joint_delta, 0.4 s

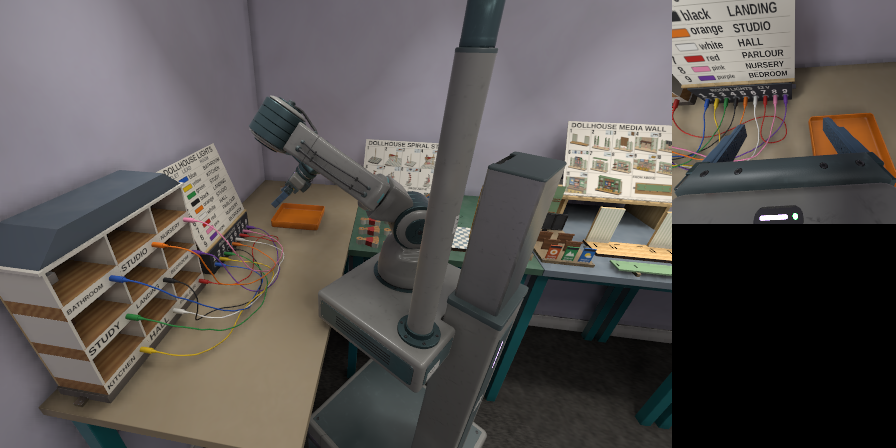R joints -49 54 -78 126 -72 -79 60, 572 27 969, 55 43 -72, 61 -79 0, 110. Torso joints 516. Base. Camera -278 612 1426, 61 -62 -49, -71 -71 2

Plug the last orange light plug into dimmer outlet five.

R634489491376417435522500 B500500500
